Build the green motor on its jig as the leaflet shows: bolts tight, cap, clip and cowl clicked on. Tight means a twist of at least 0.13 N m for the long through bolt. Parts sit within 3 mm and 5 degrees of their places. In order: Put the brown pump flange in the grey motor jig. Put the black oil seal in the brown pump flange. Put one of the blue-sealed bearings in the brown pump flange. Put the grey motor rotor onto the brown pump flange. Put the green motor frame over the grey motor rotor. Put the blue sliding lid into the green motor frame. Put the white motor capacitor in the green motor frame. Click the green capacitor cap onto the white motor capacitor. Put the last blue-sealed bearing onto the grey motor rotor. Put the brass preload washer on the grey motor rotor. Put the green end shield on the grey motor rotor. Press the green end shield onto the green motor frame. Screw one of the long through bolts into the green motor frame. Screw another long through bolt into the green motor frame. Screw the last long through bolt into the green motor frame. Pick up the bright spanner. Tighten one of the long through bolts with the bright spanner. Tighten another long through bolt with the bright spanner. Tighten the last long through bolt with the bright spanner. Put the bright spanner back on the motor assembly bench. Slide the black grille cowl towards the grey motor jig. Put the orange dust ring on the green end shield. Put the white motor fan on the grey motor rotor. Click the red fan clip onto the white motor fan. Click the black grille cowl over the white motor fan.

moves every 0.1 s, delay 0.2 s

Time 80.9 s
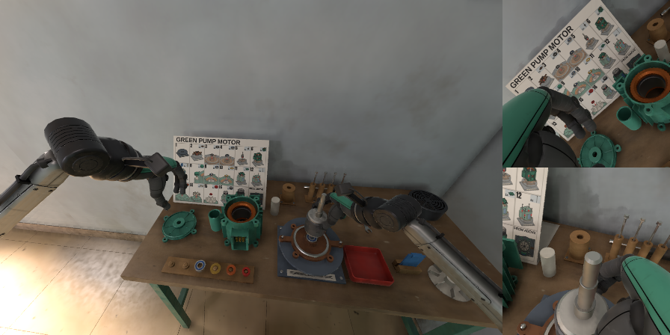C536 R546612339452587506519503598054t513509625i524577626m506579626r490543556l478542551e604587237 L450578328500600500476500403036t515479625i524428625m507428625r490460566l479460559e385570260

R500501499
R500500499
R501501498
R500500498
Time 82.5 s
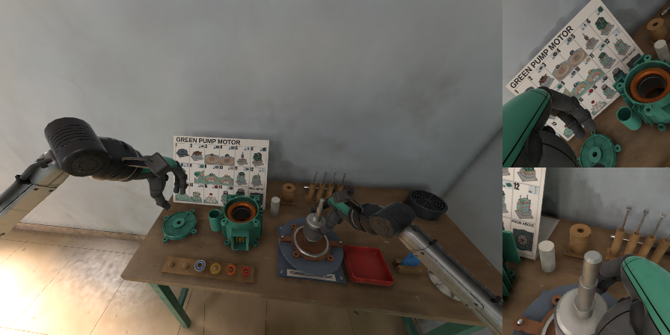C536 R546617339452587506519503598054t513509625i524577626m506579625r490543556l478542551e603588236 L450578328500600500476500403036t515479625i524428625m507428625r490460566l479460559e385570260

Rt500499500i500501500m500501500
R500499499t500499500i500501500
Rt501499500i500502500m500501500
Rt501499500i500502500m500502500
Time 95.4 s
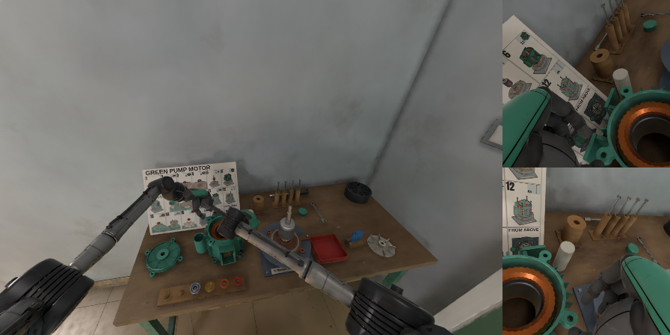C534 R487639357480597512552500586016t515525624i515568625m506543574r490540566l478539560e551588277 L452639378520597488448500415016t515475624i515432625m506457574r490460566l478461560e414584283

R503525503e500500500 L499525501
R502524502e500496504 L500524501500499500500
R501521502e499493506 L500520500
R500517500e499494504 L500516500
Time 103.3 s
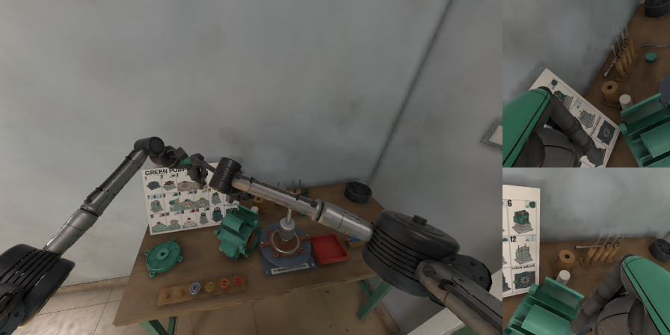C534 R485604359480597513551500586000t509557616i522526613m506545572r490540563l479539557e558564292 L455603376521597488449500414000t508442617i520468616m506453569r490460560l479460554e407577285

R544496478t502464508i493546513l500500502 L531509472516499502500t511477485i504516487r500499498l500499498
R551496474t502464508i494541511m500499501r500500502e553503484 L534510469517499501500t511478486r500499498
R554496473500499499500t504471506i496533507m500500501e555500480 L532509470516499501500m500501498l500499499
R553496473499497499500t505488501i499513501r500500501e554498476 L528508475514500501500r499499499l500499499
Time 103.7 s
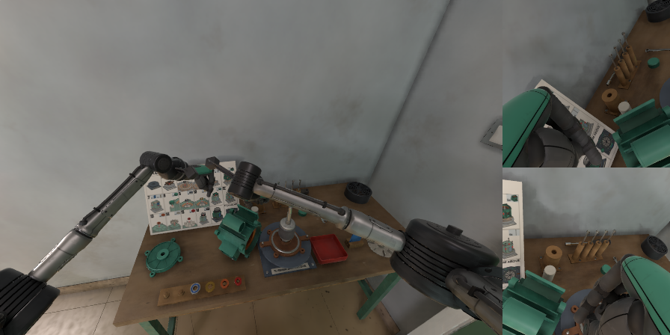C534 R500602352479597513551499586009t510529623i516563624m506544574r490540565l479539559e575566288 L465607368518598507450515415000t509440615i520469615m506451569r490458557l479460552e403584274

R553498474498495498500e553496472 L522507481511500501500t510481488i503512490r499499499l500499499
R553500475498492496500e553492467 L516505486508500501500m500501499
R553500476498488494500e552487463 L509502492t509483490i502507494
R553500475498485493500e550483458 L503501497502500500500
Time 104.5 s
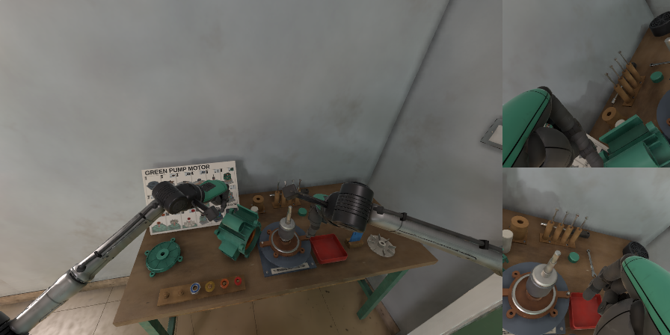C534 R543602332489599505524498597027t515518624i515576625m506544574r490540566l479539559e615557259 L475610359516595525450530419000t511437615i522475611m506449569r490457556l478458551e403590265

R543501479498485494500
R537501482498487495500
R529501486498490496500
R522500491499493497500
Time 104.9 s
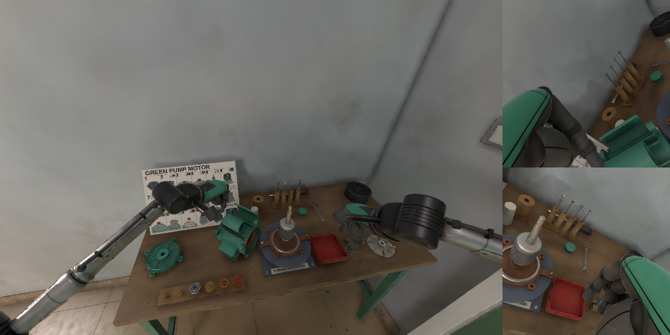C534 R561603323497600501503499600027t515518624i515576625m506544574r490540566l479539559e625547240 L475610359516596525449530419000t511437614i522475611m506449569r490457556l478458551e403590265

R512500495
hold
R500500500499500500500
Lt507484489
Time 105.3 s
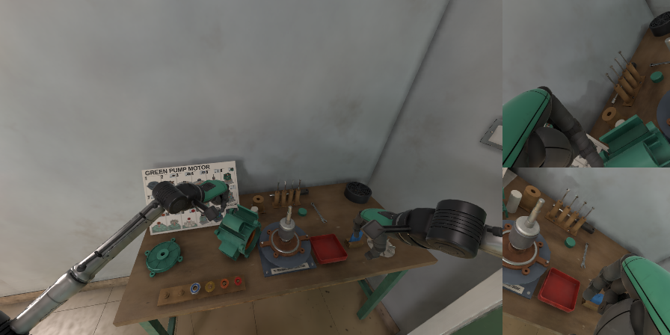C534 R568603320500600500497500600027t515518624i515576625m506544574r490540566l479539559e626543233 L475610359516596525449530419000t511437614i522475611m506449569r490457556l478458551e403590265

hold
hold
Lt507485490
hold
R499500500 L499500499
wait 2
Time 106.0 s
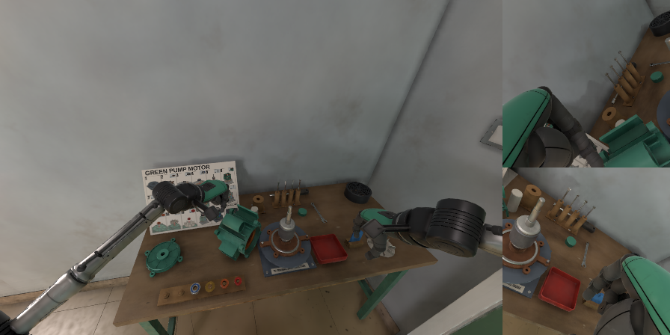C534 R567603321500600500497500600027t515518624i515576625m506544574r490540566l479539559e626544234 L475610359516596525449530419000t511436614i522475611m506449569r490457556l478458551e403590265

L500500500
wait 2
Lt506487492i500502498m500502500
Lt503502502i497485509m500504511r500500501
Lt501532512i495455517m499498534r500501502l500501501
Lt499558512i498430514m499462553r500502506l501502503
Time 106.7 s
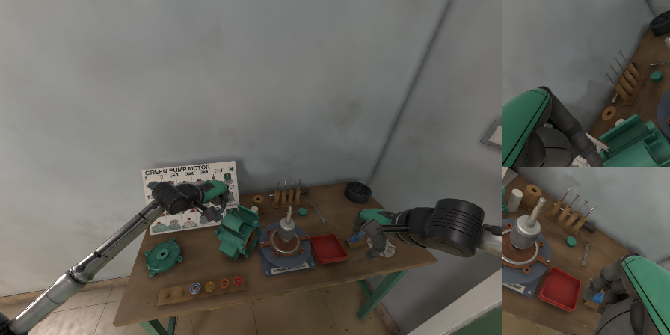C534 R567603320500600500497500600027t515518624i515576625m506544574r490540566l479539559e626544234 L475610359516596525449530419000t511437615i521473613m506450571r490457556l478458551e403590264

Lt501561506i503434506m499444544r501503506l501503505
Lt505544499i505465498m502451519r500501507l501501504
Lt506524496i505487497m502477502l500500503
Lt504511497i502491497m501492499r500500502l500500502
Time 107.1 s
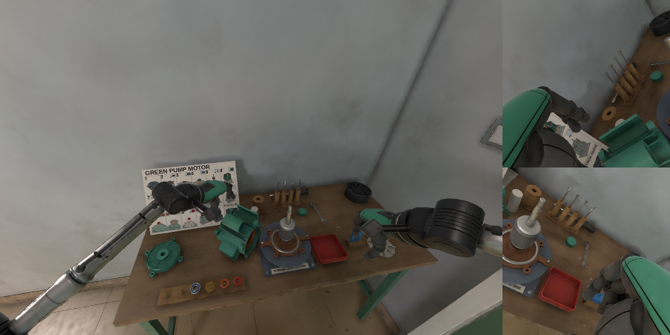C534 R567603320500600500497500600027t515518624i515576625m506544574r490540566l479539559e626544234 L475610359516596525449530419074t510496627i520405627m504408626r490460562l479461555e403590264

Lt501501500i501497499m500499499r500500501l500500503
L501508502t500493501i500505500m500506500r500500501
L504522506t500487501i500510500m500512500
L506532509t500488500m500512500
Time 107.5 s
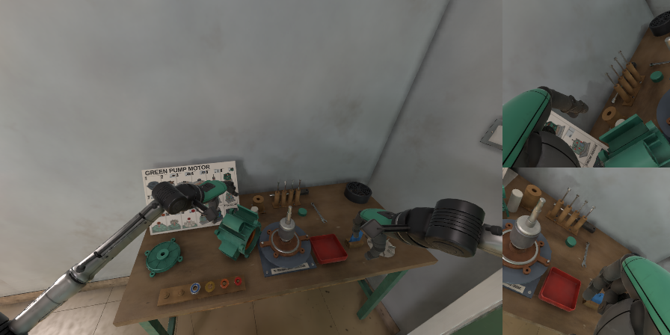C534 R567603320500600500497500600027t515518624i515576625m506544574r490540566l479539559e626544234 L475610359516595525449530419096t515509624i523398626m506395625r490460566l478461558e403590265

L506534510t500490500i501504498m500512500
L505530508t500496500i501506499m500510500
L504524506t500495500i500504500m500505500
L503515504i500505500m500503500
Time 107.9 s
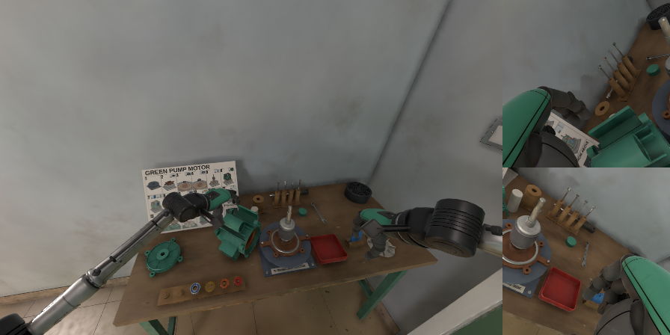C534 R567603320500600500497500600027t515518624i515576625m506544574r490540566l479539559e626544234 L477623363516596525449529419070t515495625i524409625m506411625r490460566l478461559e406592264

Lt500496500i500502500m500502500
L500501500t501486499i500507500m500508499r500500498l501500498
Lt500498500i500501500m500502500r500500499l501500500
Lt500503500m500498500r500500501l500500501
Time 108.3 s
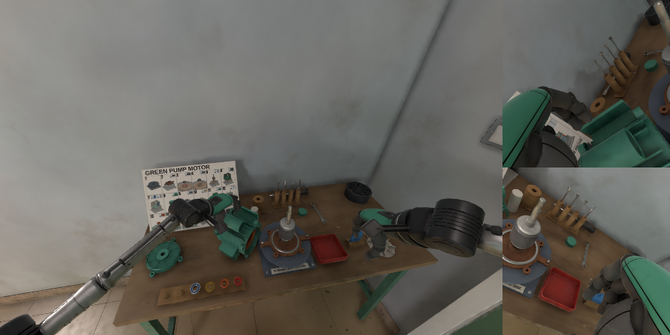C534 R567603320500600500497500600027t515518624i515576625m506544574r490540566l479539559e626544234 L478628364516596525449529419060t515490625i524414625m506416625r490460566l478461559e409594265

Li500498500r500500501
L500500500
L502508501t500504500i500498500m500497500
L504517502501500500500
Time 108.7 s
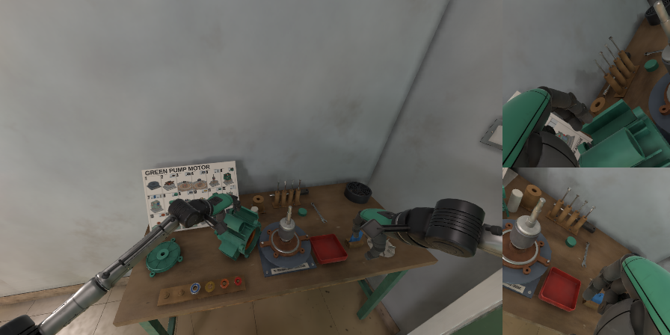C534 R567603320500600500497500600027t515518624i515576625m506544574r490540566l479539559e626544234 L478628364516596525449530419059t515490625i524415625m506416625r490460566l478461560e409594265

L505520503
L504517503501499500500
L502510502
hold
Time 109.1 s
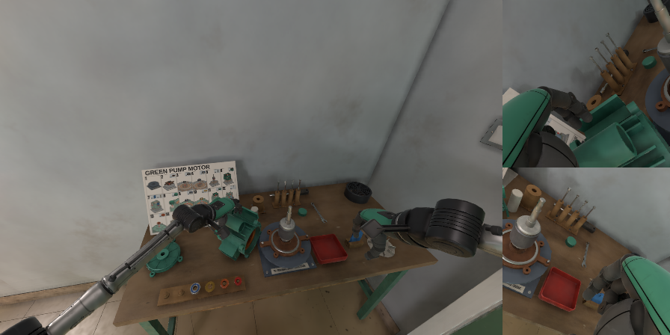C534 R567603320500600500497500600027t515518624i515576625m506544574r490540566l479539559e626544234 L480635365516595526450530419064t515493625i524414625m506413625r490460566l478461560e412596264

hold
L500500499
hold
L500501500
L501503501
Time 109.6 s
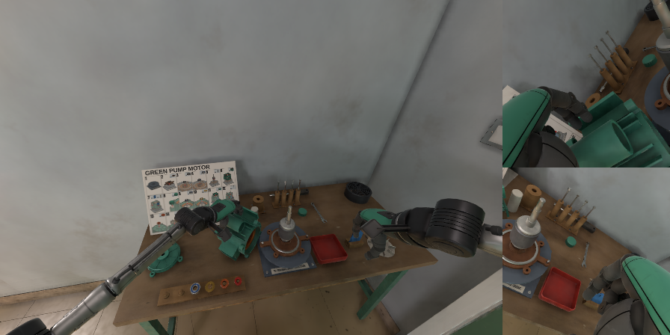C534 R567603320500600500497500600027t515518624i515576625m506544574r490540566l479539559e626544234 L480636365516595526450531419064t515493625i524414625m506413625r490460566l478461560e412596264

L501505501
L501505502
L501505502
L501505502
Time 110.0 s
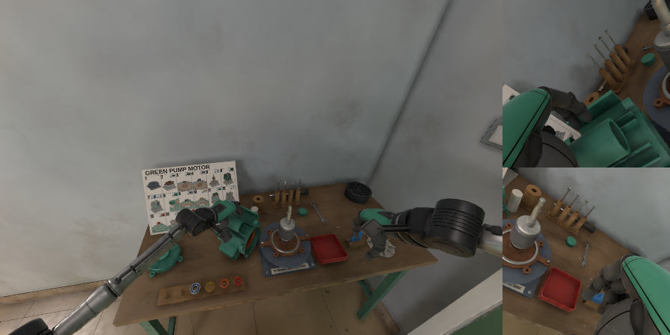C534 R567603320500600500497500600027t515518624i515576625m506544574r490540566l479539559e626544234 L480638365515595526450530419064t515493625i524414625m506413625r490460566l478461560e413597264

L501505501
L501506502
L501506502
L501505502
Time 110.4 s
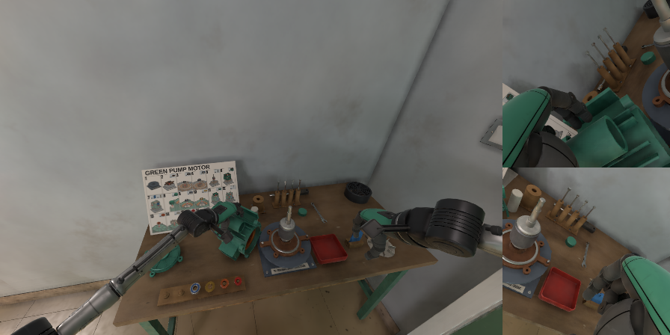C534 R567603320500600500497500600027t515518624i515576625m506544574r490540566l479539559e626544234 L480640366516595526450531419064t515493625i524414625m506413625r490460566l478461560e414597264

L501505501
hold
hold
hold
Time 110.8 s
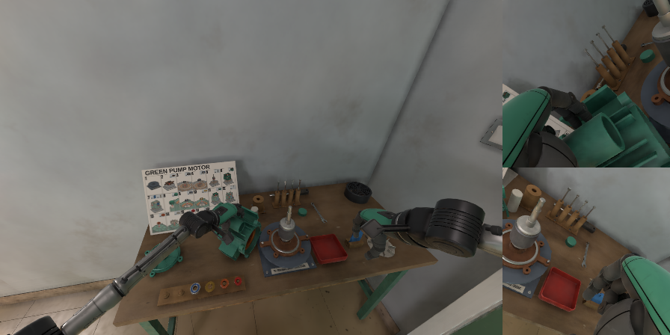C534 R567603320500600500497500600027t515518624i515576625m506544574r490540566l479539559e626544234 L481642367516595526450531419064t515493625i524414625m506413625r490460566l478461560e415597265

Lt500495500i500505500m500505500
hold
Li500505500m500505500
Lt500496500i500505500m500505500
Lt500496500i500505500m500505500
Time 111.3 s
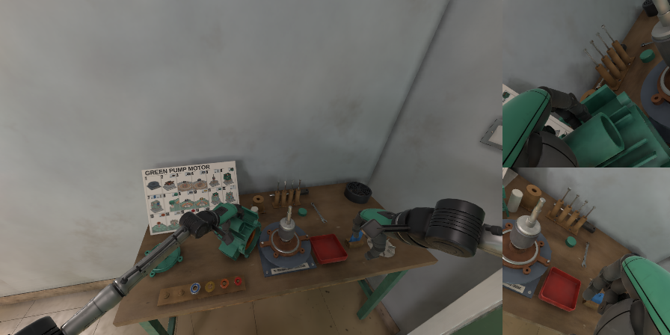C534 R567603320500600500497500600027t515518624i515576625m506544574r490540566l479539559e626544234 L481642367515595526450531419056t515489625i524418625m506418625r490460566l478461560e415597265

Lt500496500i500505500m500505500
Lt500496500i500505500m500505500
Lt500496500i500505500m500505500
Lt500496500i500505500m500505500
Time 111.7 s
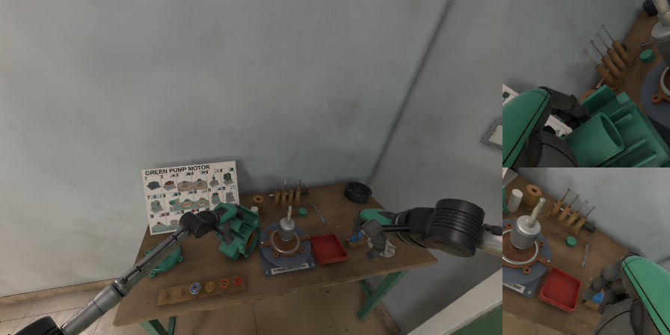C534 R567603320500600500497500600027t515518624i515576625m506544574r490540566l479539559e626544234 L481642367515595526450531419045t515484625i524424626m506424625r490460566l478461560e415597265

Lt500496500i500505500m500505500
Lt500495500i500505500m500505500
Lt500499500i500501500m501500500
Lt501484496i499508498m500507497r500500499l501500499
Lt503468489i498516495m500515494r500500497l501500497
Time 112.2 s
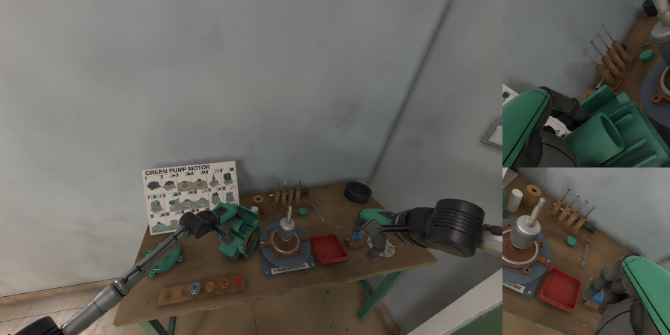C534 R567603320500600500497500600027t515518624i515576625m506544574r490540566l479539559e626544234 L481642367515595526450531419035t515480625i524430626m506430626r490460566l478461560e415597265

Lt504457482i497522492m499521491
Lr500500497l501500497
L500499500500500500500t504458482i497523492m499521491r500500497
Ll500500498
Lr500500497l500500498
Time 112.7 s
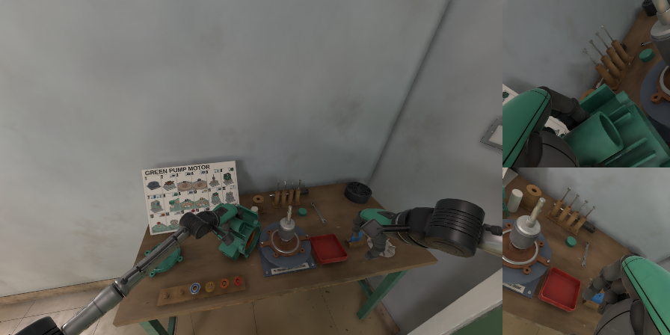C534 R567603320500600500497500600027t515518624i515576625m506544574r490540566l479539559e626544234 L481643367515595527450531419029t515476624i523432625m506431625r490460562l479461556e415597265

hold
Lr500499497l500499498
hold
hold
Lr500499499l500499499
hold
L499496500
Lr499499499l500499499
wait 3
L499494499
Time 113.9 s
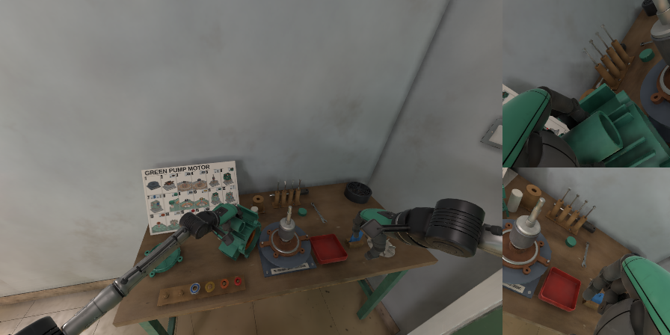C534 R567603320500600500497500600027t515518624i515576625m506544574r490540566l479539559e626544233 L481643367515595526450530419029t515475624i523432625m507431625r490457556l478458551e415597265

L499492499
L499490499
R500499498 L499488500
L499487500500500500500
L500485499499500501500
L500483499499500501500
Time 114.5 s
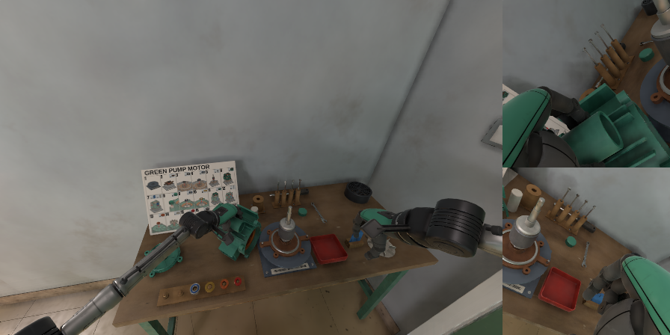C534 R567603320500600499497501600027t515518624i515576625m506544574r490540566l479539559e626544233 L481642366515596525450530419029t515476624i523432625m507431625r490457556l478458551e415597264

L500482499499500501500
L500481499499500501500
L500480499499500501500
hold
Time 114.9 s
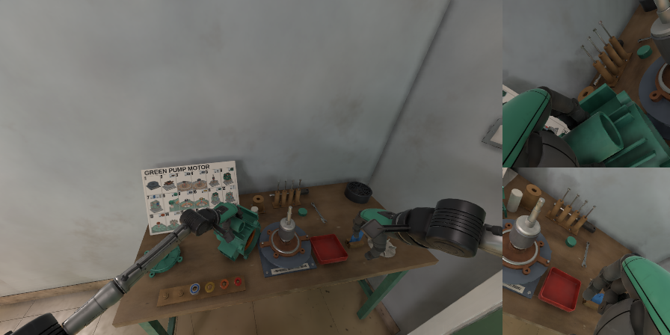C534 R567603320500600499497501600027t515518624i515576625m506544574r490540566l479539559e626543232 L480642365513597522449525418030t515476624i523431625m507431625r490457556l478458551e415596265

hold
hold
hold
L501479500500500500500
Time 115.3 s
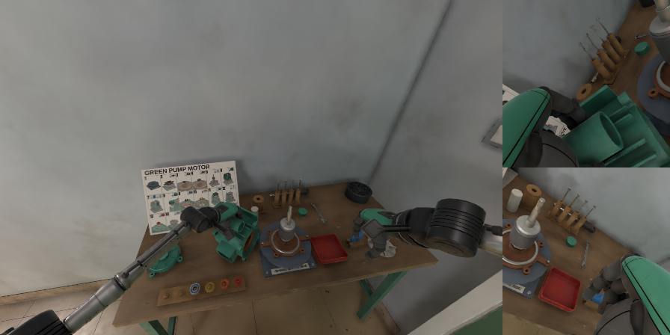C534 R567603320500600499497501600027t515518624i515576625m506544574r490540566l479539559e627543232 L480642365511597520449523417029t515476624i523432625m507431625r490457556l478458551e415596266

L502477500497500501500
L502475501496500502500
L502474500496500503500
L502473500497500503500
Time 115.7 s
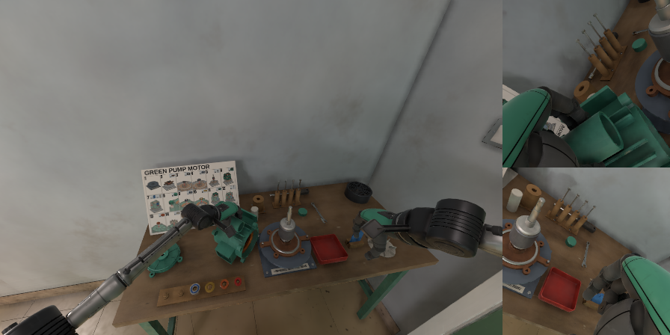C534 R567603320500600499497501600027t515518624i515576625m506544574r490540566l479539559e627543232 L480641365508599514448516416030t515476624i523431626m507431626r490457556l478458551e416595268

L502474500497500502500
L502465500497500502500
L502467499496500503500
L502471499497499503500
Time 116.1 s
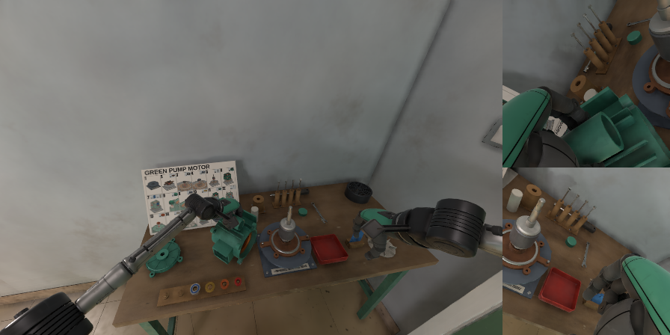C534 R567603320500600499497501600027t515518624i515576625m506544574r490540566l479539559e627543232 L480638365503600506448507415030t515476624i523431626m507431626r490457556l478458551e417593272

L502480498497497502500
L502482499499495501500
L502482499500493500500
L502482499501492500500
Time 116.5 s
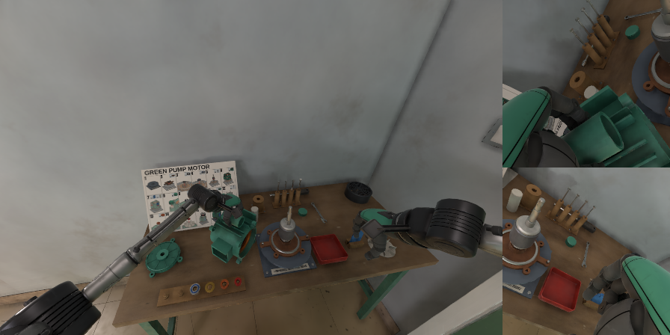C534 R567603320500600499497501600027t515518624i515576625m506544574r490540566l479539559e627543232 L480635365499600501451500413030t515476624i523431626m507431626r490457556l478458551e419592275

L502482499502490499500
L502482499502489499500
L502482499501488500500
L503482499501488500500
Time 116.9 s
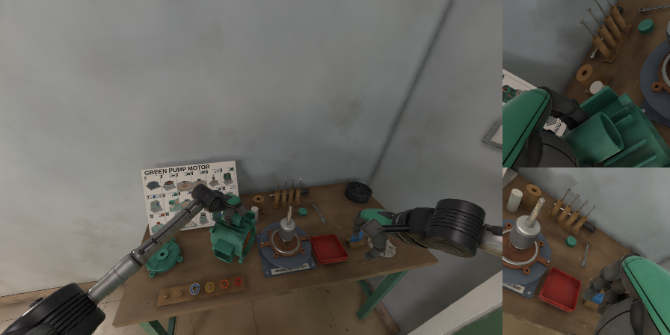C534 R567603320500600499497501600027t515518624i515576625m506544574r490540566l479539559e627543232 L480635365499600501463501407030t515476624i523431626m507431626r490457556l478458551e421593274

L503482499501488500500
L503482499502488499500t505454480
L502482499502487500500
L502483498501487500500
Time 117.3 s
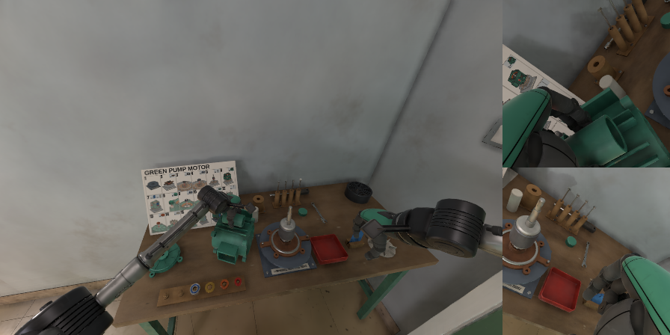C534 R567603320500600499497501600027t515518624i515576625m506544574r490540566l479539559e627543232 L481635365499600500477500403035t515479625i523430626m508429627r490457556l478458551e424595274

L503482498501487500500
L502482499501488500500
L503483499501489500500
L502483499501489500500
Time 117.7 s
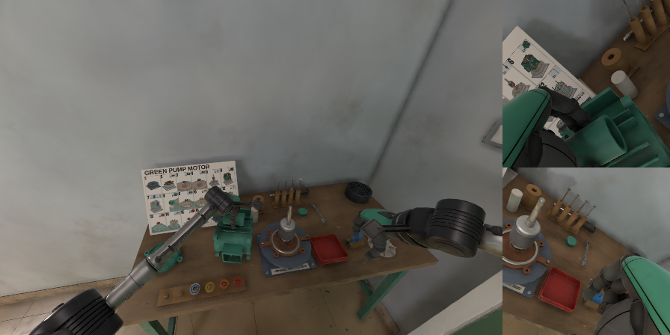C534 R567603320500600499497501600027t515518624i515576625m506544574r490540566l479539559e627543232 L481634366499600500497500400035t515479625i523430626m508429627r490457556l478458551e429596274

L503483498502489500500
L502482498502491500500
L503482498501492500500
L502482498501494500500
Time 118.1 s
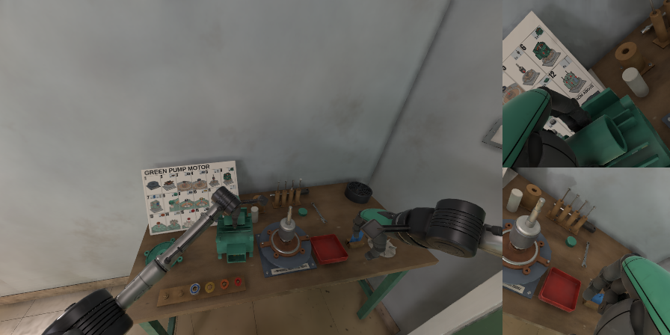C534 R567603320500600499497501600027t515518624i515576625m506544574r490540566l479539559e627543232 L482635366499600500512501401035t515480625i523429626m508429627r490457556l478458551e433597274

L502482498501495500500
hold
hold
hold
